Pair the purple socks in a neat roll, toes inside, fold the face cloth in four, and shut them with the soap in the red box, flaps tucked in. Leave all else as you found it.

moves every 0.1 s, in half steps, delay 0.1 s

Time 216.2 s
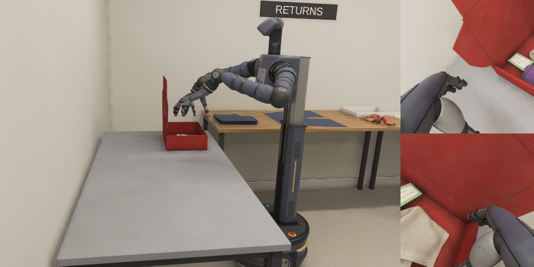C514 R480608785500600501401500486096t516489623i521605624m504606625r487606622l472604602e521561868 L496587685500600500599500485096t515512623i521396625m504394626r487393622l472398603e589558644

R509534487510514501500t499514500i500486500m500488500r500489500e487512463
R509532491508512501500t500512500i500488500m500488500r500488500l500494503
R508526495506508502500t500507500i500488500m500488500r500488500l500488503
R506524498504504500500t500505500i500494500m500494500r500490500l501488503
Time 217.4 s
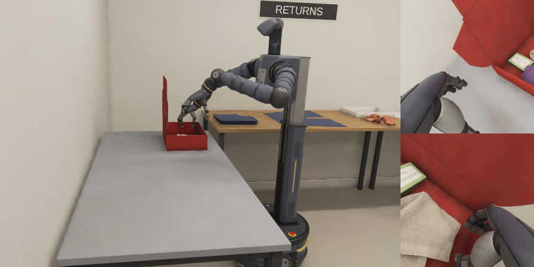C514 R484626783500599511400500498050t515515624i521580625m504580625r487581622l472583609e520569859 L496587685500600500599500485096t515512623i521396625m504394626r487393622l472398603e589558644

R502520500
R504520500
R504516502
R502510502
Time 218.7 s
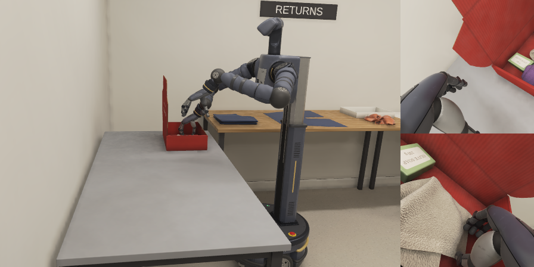C514 R484640783500599511400500498040t515519624i521574625m504574625r487575622l472578609e522575857 L496587685500600500599500485096t515512623i521396625m504394626r487393622l472398603e589558644

Rt500503500m500495500r500494500l500495500
Rt500504500i501495500m500495500r500494500l500495500
Rm500495500r500494500l500495500
Rt500504500i501500500m500495500r500494500l500495500
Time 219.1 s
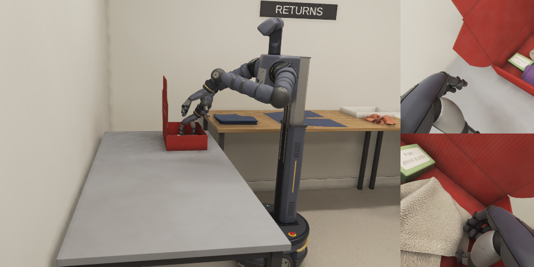C514 R484640783498599510400499498033t515522624i520572625m504568625r487567622l472571609e523576857 L496587685500600500599500485096t515512623i521396625m504394626r487393622l472398603e589558644

Rt500504500m500495500r500494500l500495500
Rt500504500m500495500r500494500l501494500
Rt500504500m500495500r500494500l501494500
Rt500504500m500495500r500494500l500494500
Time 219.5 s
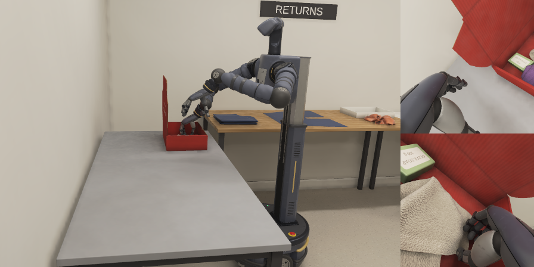C514 R484640783498599510400499498026t515526624i521573625m504562625r487560622l472565609e523576857 L497587685500600500599500485096t515512623i521396625m504394626r487393622l472398603e589558644

Rt500505500m500495500r500494500l500495500
Rt500505500m500495500r500494500l500494500
Rt500505500m500495500r500494500l500494500
Rt500505500m500494500r500494499l500494500
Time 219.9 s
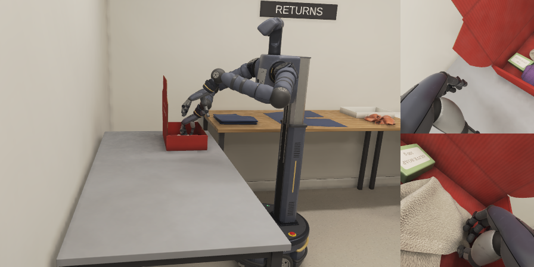C514 R484640783498599510400499498020t515530624i521573625m504557626r487553622l472559609e523576857 L497587685500600500599500485096t515512623i521396625m504394626r487393622l472398603e589558644

Rt500505500m500494499l500494500
Rt500506500m500494499l500495500
Rt500506500m500495499
R504506500t500507499
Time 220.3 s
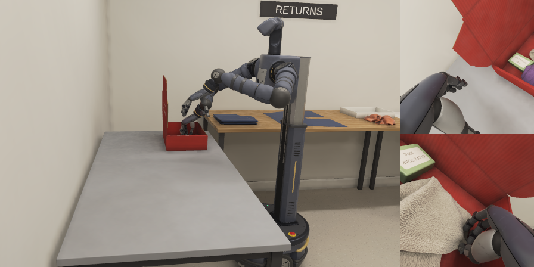C514 R484640783498599510400499498013t515534625i521573625m504551626r487547621l472551610e523576857 L497587685500600500599500485096t515512623i521396625m504394626r487393622l472398603e589558644

R504494502t500508499i501500500
R502476500t500508499m501497499r500502500l500501500
R495450488t501514495i500494499m501494497r500508500l501508500
R494436478t502525490i499488498m501490495r500507500l501507500
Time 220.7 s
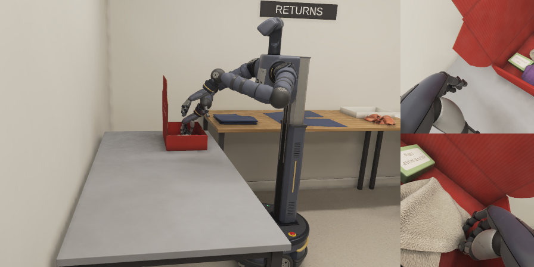C514 R484638783500599511400500498010t515537626i522573625m503551627r487547621l472549610e522575858 L496587685500600500599500485096t515512623i521396625m504394626r487393622l472398603e589558644

R497458482t503532485i499485497m501488494
Rt502527487i499489497
Rr500499500l500499500
R500500502
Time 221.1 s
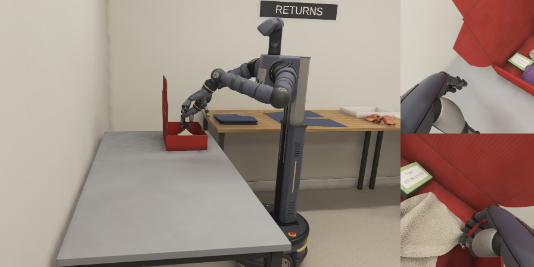C514 R484629780500599511400500498000t518550622i521566624m502548626r487554621l473556610e520572855 L496587685500600500599500485096t515512623i521396625m504394626r487393622l472398603e589558644

hold
hold
hold
R499470488496498500500e492482501
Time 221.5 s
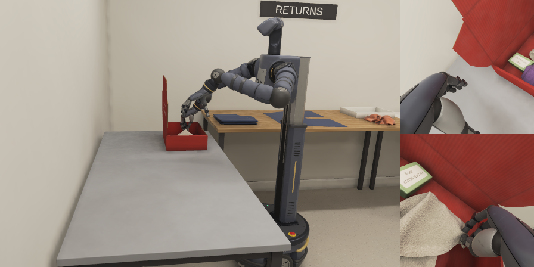C514 R484629780500599511400500498000t518550622i521566624m502547626r487553621l473555610e520572855 L496587685500600500599500485096t515512623i521396625m504394626r487393622l472398603e589558644

R496438478492496501500
R496426474490496499500
R500428474490496499500
R500428478490494501500
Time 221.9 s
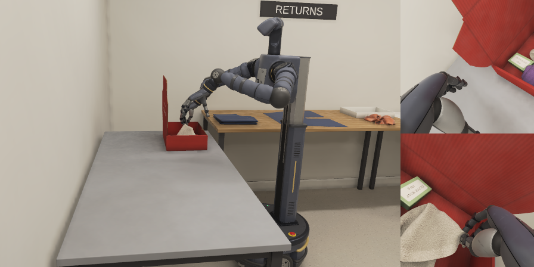C514 R483619776500600506400500496000t518550622i521566624m502547626r487553621l473555609e518567855 L496587685500600500599500485096t515512623i521396625m504394626r487393622l472398603e589558644

R499424482492494503500e488468499
R499420486495496508500e488466497
R503418486497494512500e488464495
R505418490497494514500e490466495
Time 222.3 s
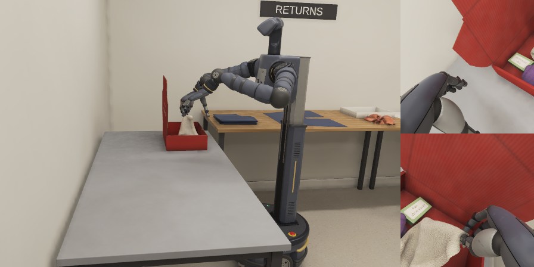C514 R483602771496600500400496492000t519550622i521567624m502547625r487553621l473555609e516561855 L496587685500600500599500485096t515512623i521396625m504394626r487393622l472398603e589558644

R505416492497494516500e490462499
R503416492499494516500i500489497
R503416494499494516500
R507416491497494516500
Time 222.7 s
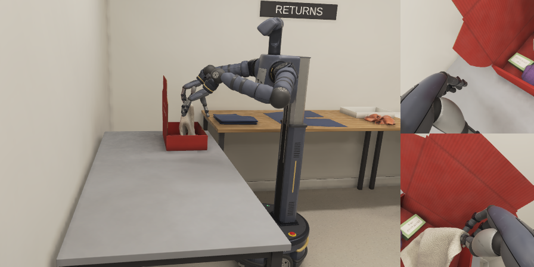C514 R483583769484599498402484487000t519551621i521567624m502546625r487553621l473555609e513553854 L496587685500600500599500485096t515512623i521396625m504394626r487393622l472398603e589558644

R509416493497494516500
R514418495497494514500e494458498
R518418495497492514500 Le502494498
R520418496497492516500
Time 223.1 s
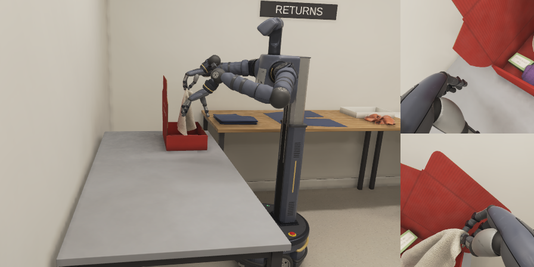C514 R485565767473596495405472483000t519551621i521567625m503545625r487553621l473555609e512544853 L496587685500600500599500485096t515512623i521396625m504394626r487393622l472398603e589558644

R520420496497492516500
R522424494495492514500
R521428492497494514500
R523432492497494512500
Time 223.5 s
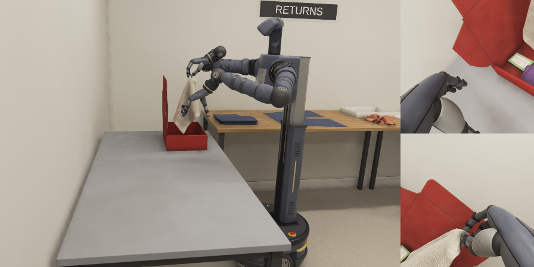C514 R489547766462592490411460478000t519552621i521567625m503545625r487553621l473555609e511536852 L496587685500600500599500485096t515512623i521396625m504394626r487393622l472398603e589557644

R525436492497494510500
R525438492497494510500e501462490
R525442492497494510500e506450496
R516466495e506462500
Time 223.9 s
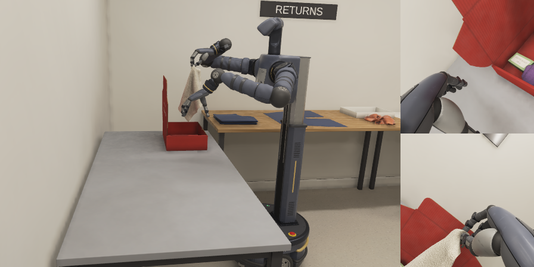C514 R494532764454588487416452475000t519552621i521568625m503544624r487553621l473555609e511528849 L496587685500600500599500485096t515512623i521396625m504394626r487393622l472398603e589557644

hold
R498500500
hold
hold
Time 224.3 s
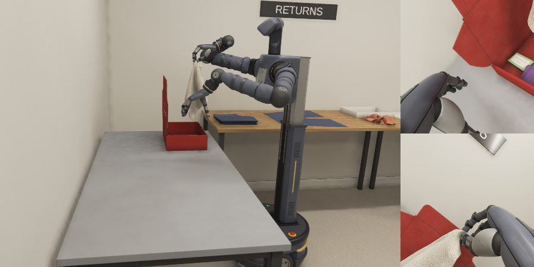C514 R496527763452587485417450474000t519552621i521568625m503544624r487553621l473555609e512523849 L496587685500600500599500485096t515512623i521396625m504394626r487393622l472398603e589557644

hold
hold
hold
hold
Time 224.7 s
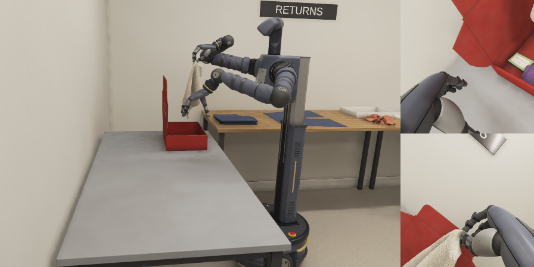C514 R496527763452587485417450474000t519552621i521568625m503544624r487553621l473555609e512523849 L496587685500600500599500485096t515512623i521396625m504394626r487393622l472398603e589557644

hold
hold
hold
hold
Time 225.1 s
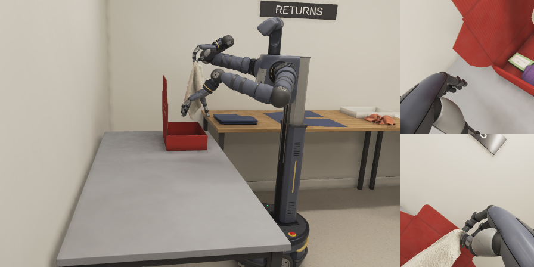C514 R496528763452587485417450474000t519552621i521568625m503544624r487553621l473555609e512523849 L496587685500600500599500485096t515512623i521396625m504394626r487393622l472398603e589557644

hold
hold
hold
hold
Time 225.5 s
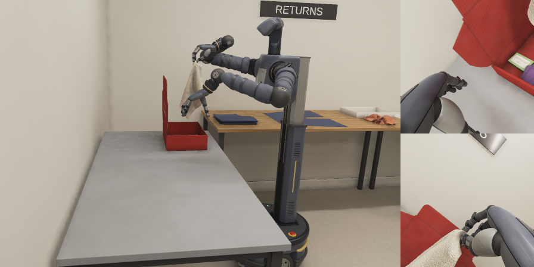C514 R496528763452587485417450474000t519552621i521568625m503544624r487553621l473555609e512523849 L496587685500600500599500485096t515512623i521396625m504394626r487393622l472398603e589557644

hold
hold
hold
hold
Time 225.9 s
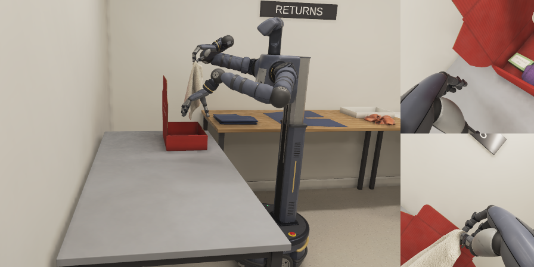C514 R496528763452587485417450474000t519552621i521568625m503544624r487553621l473555609e512523849 L496587685500600500599500485096t515512623i521396625m504394626r487393622l472398603e589557644

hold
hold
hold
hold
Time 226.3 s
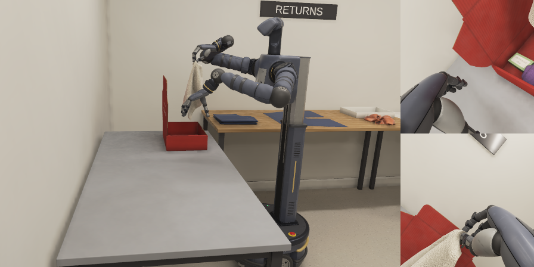C514 R496528763452587485417450474000t519552621i521568625m503544624r487553621l473555609e512523849 L496587685500600500599500485096t515512623i521396625m504394626r487393622l472398603e589557644

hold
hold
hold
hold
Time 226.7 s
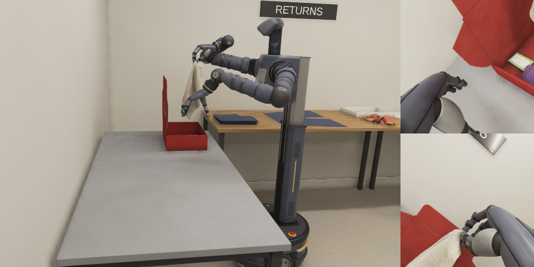C514 R496528763452587485417450474000t519552621i521568625m503544624r487553621l473555609e512523849 L496587685500600500599500485096t515512623i521396625m504394626r487393622l472398603e589557644

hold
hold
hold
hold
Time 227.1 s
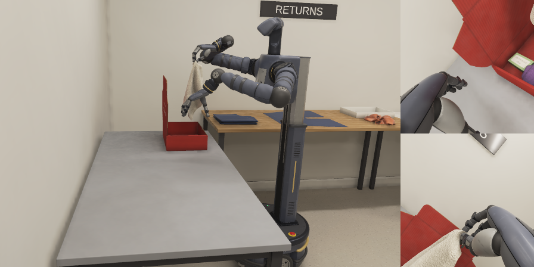C514 R496528763452587485417450474000t519552621i521568625m503544624r487553621l473555609e512523849 L496587685500600500599500485096t515512623i521396625m504394626r487393622l472398603e589557644

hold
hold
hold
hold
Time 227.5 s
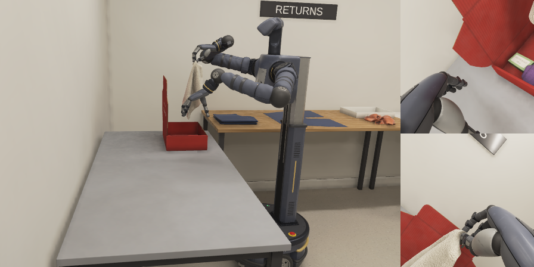C514 R496528763452587485417450474000t519552621i521568625m503544624r487553621l473555609e512523849 L496587685500600500599500485096t515512623i521396625m504394626r487393622l472398603e589557644

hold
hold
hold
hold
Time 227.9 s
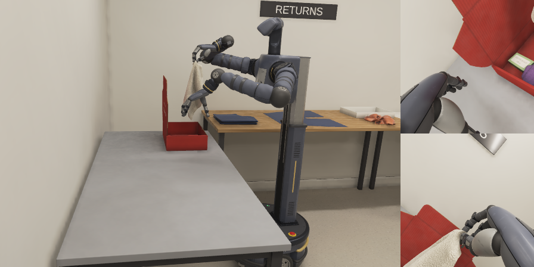C514 R496528763452587485417450474000t519552621i521568625m503544624r487553621l473555609e512523849 L496587685500600500599500485096t515512623i521396625m504394626r487393622l472398603e589557644

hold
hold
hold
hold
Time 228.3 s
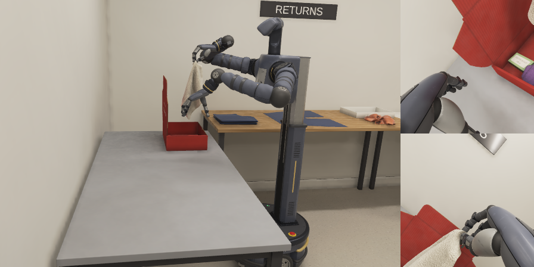C514 R496528763452587485417450474000t519552621i521568625m503544624r487553621l473555609e512523849 L496587685500600500599500485096t515512623i521396625m504394626r487393622l472398603e589557644

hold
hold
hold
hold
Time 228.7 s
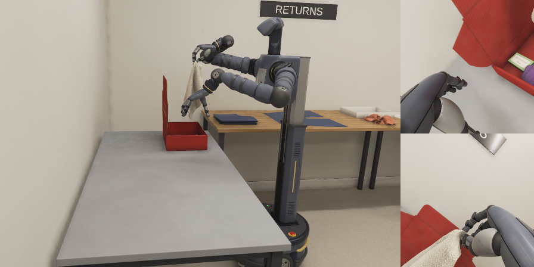C514 R496528763452587485417450474000t519552621i521568625m503544624r487553621l473555609e512523849 L496587685500600500599500485096t515512623i521396625m504394626r487393622l472398603e589557644

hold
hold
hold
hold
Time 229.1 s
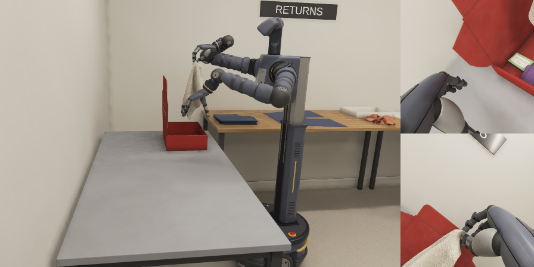C514 R496528763452587485417450474000t519552621i521568625m503544624r487553621l473555609e512523849 L496587685500600500599500485096t515512623i521396625m504394626r487393622l472398603e589557644

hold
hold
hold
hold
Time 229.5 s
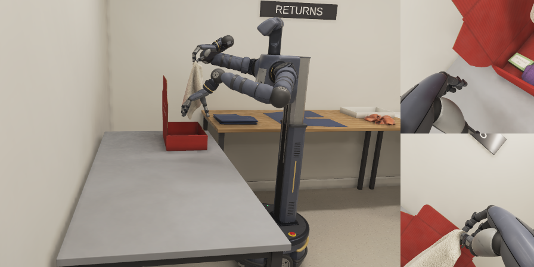C514 R496528763452587485417450474000t519552621i521568625m503544624r487553621l473555609e512523849 L496587685500600500599500485096t515512623i521396625m504394626r487393622l472398603e589557644

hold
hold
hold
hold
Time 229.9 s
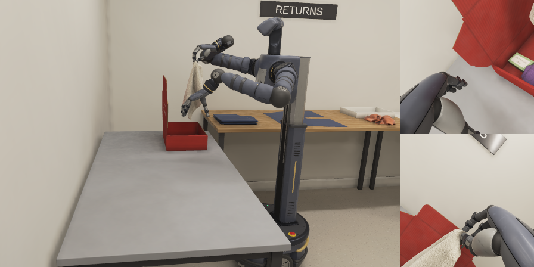C514 R496528763452587485417450474000t519552621i521568625m503544624r487553621l473555609e512523849 L496587685500600500599500485096t515512623i521396625m504394626r487393622l472398603e589557644

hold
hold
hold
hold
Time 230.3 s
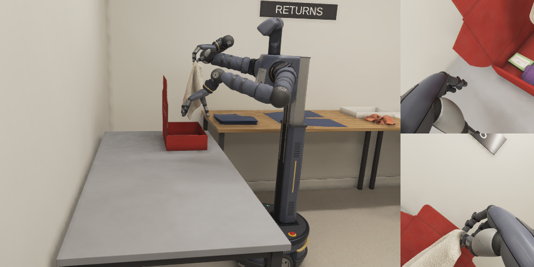C514 R496528763452587485417450474000t519552621i521568625m503544624r487553621l473555609e512523849 L496587685500600500599500485096t515512623i521396625m504394626r487393622l472398603e589557644

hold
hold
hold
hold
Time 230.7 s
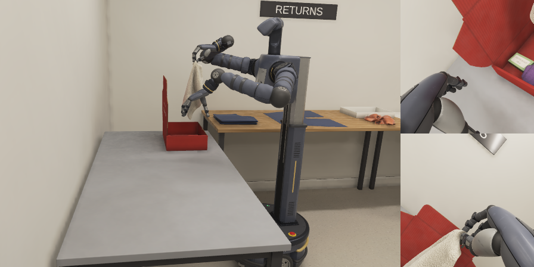C514 R496528763452587485417450474000t519552621i521568625m503544624r487553621l473555609e512523849 L496587685500600500599500485096t515512623i521396625m504394626r487393622l472398603e589557644

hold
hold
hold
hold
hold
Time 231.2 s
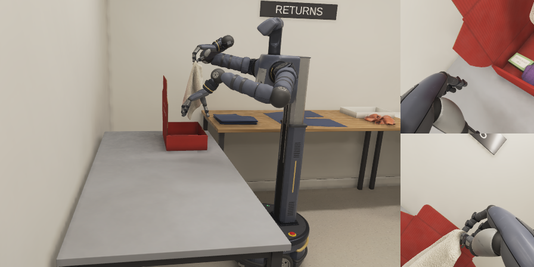C514 R496528763452587485417450474000t519552621i521568625m503544624r487553621l473555609e512523849 L496587685500600500599500485096t515512623i521396625m504394626r487393622l472398603e589557644

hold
L506490524514496501500t500497501i500503501m500503500r500503500l500503502
L512480549528490500500t500489502i500511501m500512500r500512500l500510505
L515476559532488499500t500489501i500511500
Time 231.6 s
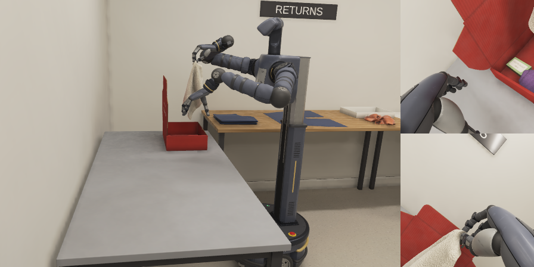C514 R496528763452587485417450474000t519552621i521568625m503544624r487553621l473555609e512523849 L497586689499600507599501487096t515511623i521398625m504395626r487396622l472399604e590557644

L515476559532490499500t500487500i500509499m500511499r500510499l501510504
L513476559534490501500t500490499i500507499m500510499r500510499l500504502
L513478559534490501500t500495500m500505500r500504500l500503501
L515480557532490499500t500498500i500501500m500501500r500504500
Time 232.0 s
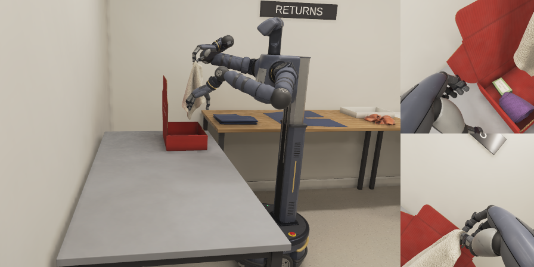C514 R496528763452587485417450474000t519552621i521568625m503544624r487553621l473555609e512523849 L500580703498595532600504496069t515495624i521411625m504411625r487411621l472410609e590559644

L515478559532490499500t500492500i500503500m500501500r500502500
L515478559532488499500t500498500i500501500m500503500
L513478559534488499500t500494500i500505500
L513480559534490501500t500502500i500499500l500497499
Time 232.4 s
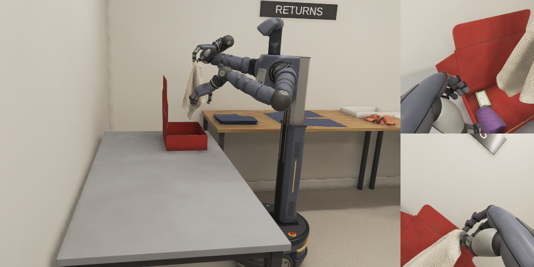C514 R496528763452587485417450474000t519552621i521568625m503544624r487553621l473555609e512523849 L503576715495586551600503504062t515490624i521414625m504412625r487413621l473412610e591561644

L515480557532490501500t500502500i500499500
L515480557532490499500
L515482555530490500500e497518508
L509488535518494501500
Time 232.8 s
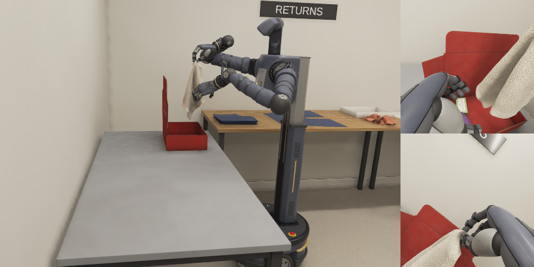C514 R496528763452587485417450474000t519552621i521568625m503544624r487553621l473555609e512523849 L506570730489568572599501514063t515492624i521414625m504414625r487413621l473411609e591566646

hold
L500500500502500500500
hold
hold
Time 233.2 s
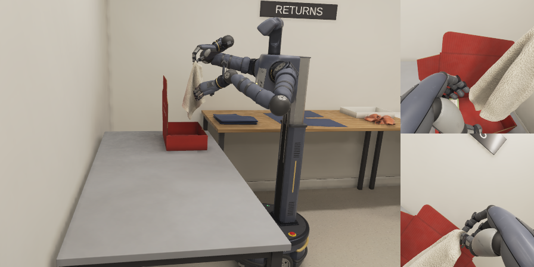C514 R496528763452587485417450474000t519552621i521568625m503544624r487553621l473555609e512523849 L507569733488564576599500516063t515492624i521414625m504414625r487413621l473411609e591567647

L498518526t500495500i500505500m500504500r500504500l500503500
L496534550m500505500r500505500l500503500
L495538559t500495500i500506500m500505500r500505500
L494534555t500496500i500505500m500505500r500505500l499499499
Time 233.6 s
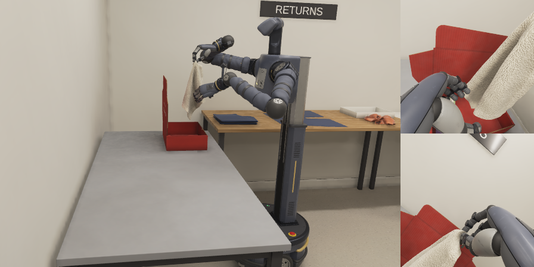C514 R496528763452587485417450474000t519552621i521568625m503544624r487553621l473555609e512523849 L506574740488564576599500516055t515488624i521418625m504418625r487417621l474416611e587571649

L494528549t500496500i500505500m500505500r500505500l499497498
R502498500 L495522539t500496500i500505500m500505500r500505500l499497498
L498510522t500496500i500505500m500505500r500505500l499492498
Lt500496500i500505500m500505500r500505500
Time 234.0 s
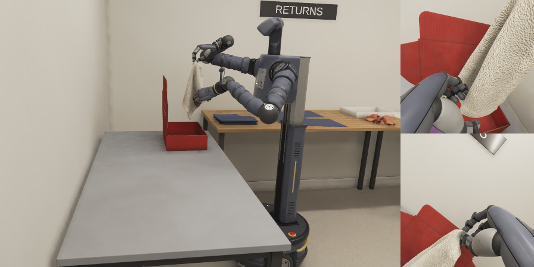C514 R496528763452587485417450474000t519552621i521568625m503544624r487553621l473555609e512523849 L505579749488564576599500516046t515484624i521423625m504423625r488422621l474418611e581579656

L500500500t500496500i500505500m500505500r500505500
Lt500496500i500504500m500505500r500505500
Lt500496500i500504500m500505500r500505500
Lt500496500i500504500m500505500r500505500
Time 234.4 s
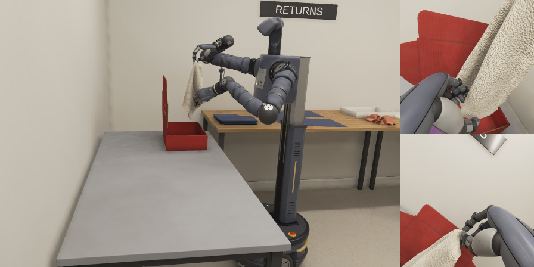C514 R496527763452587485417450474000t519552621i521568625m503544624r487553621l473555609e512523849 L505580750488564576599500516034t515479624i521430625m504430625r488429621l472410609e581579657

Lt500496500i500504500m500505500r500505500
Lt500496500i500504500m500505500r500505500
Lt500496500i500504500m500505500r500505500
Lt500496500i500505500m500505500r500505500
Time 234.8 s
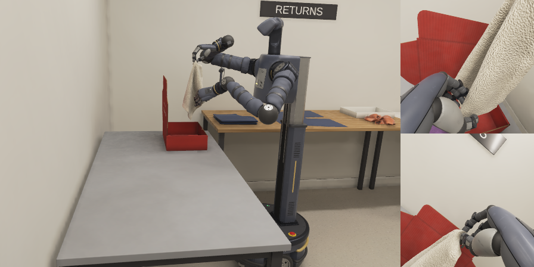C514 R496527763452587485417450474000t519552621i521568625m503544624r487553621l473555609e512523849 L505580750488564576599500516024t515475624i521435625m504436625r488435621l472410609e581579657

Lt500496500i500505500m500505500r500505500
Lt500496500i500505500m500505500r500505500
Lt500496500i500505500m500505500r500505500
Lt500496500i500505500m500505500r500505500
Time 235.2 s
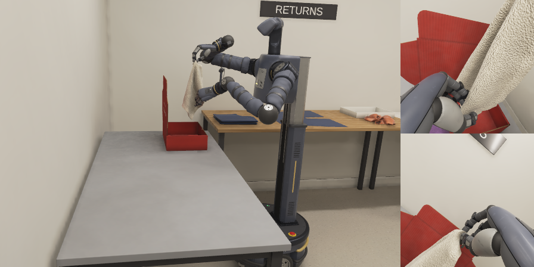C514 R496527763452587485417450474000t519552621i521568625m503544624r487553621l473555609e512523849 L505580750488564576599500516013t515470624i521441625m504443625r488441622l472410609e581579657

Lt500496500i500505500m500505500r500505500
Lt500496500i500505500m500505500r500505500
Lt500495500i500506500m500505500r500505500
Lt500494499i500506499m500506499r500505500
